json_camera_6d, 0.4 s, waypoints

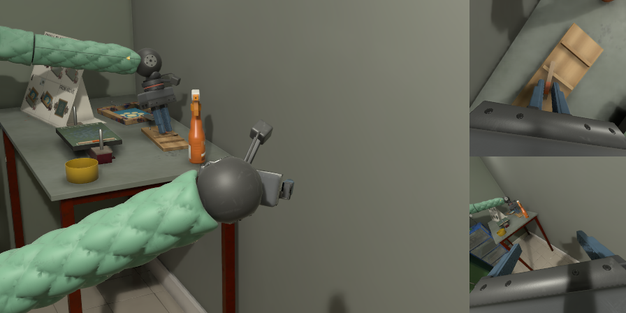R 27 36 1154, 16 -4 99, 97 18 -15, 110. L -214 -85 2206, 25 96 8, -67 23 -71, 16. Base. Camera 639, -1 -95 -31
{"right": {"position": [0.027, 0.036, 1.154], "rotation": [0.171, -0.983, -0.067, 0.972, 0.180, -0.155], "gripper": 0.110}, "left": {"position": [-0.214, -0.085, 2.206], "rotation": [0.702, -0.125, -0.701, -0.666, 0.232, -0.709], "gripper": 0.016}, "base": [0.000, 0.000, 0.000]}

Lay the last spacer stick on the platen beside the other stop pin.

{"right": {"position": [0.027, 0.036, 1.154], "rotation": [0.170, -0.983, -0.069, 0.972, 0.179, -0.155], "gripper": 0.110}, "left": {"position": [-0.214, -0.087, 2.206], "rotation": [0.703, -0.118, -0.702, -0.667, 0.235, -0.707], "gripper": 0.005}, "base": [0.000, 0.000, 0.000]}
